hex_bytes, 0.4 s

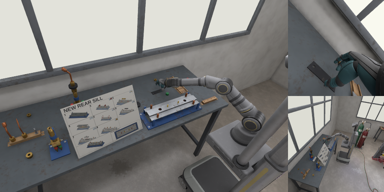R 181 910 1107, -13 96 23, -46 -26 85, 46, tips 13 6 105, 18 75 107, 4 54 98. Base. Camera 960, 4 67 74, 100 -7 0

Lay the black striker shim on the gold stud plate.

8008008008008008004027FE79E7E67D984E7E68087CE722800800800
